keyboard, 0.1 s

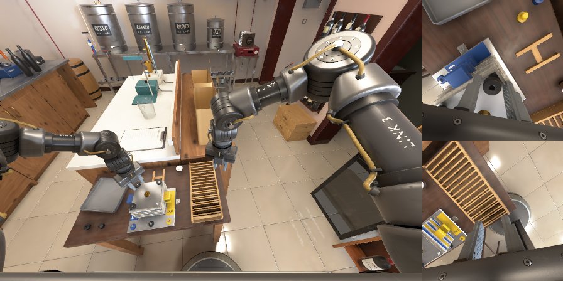R 37 501 334, 0 100 0, 97 0 -26, 30. L -365 654 331, 0 100 0, 61 0 79, 36. Base. Head 0 46. Camera 1622, 0 72 70, 100 0 0

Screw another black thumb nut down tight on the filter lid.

L> q12
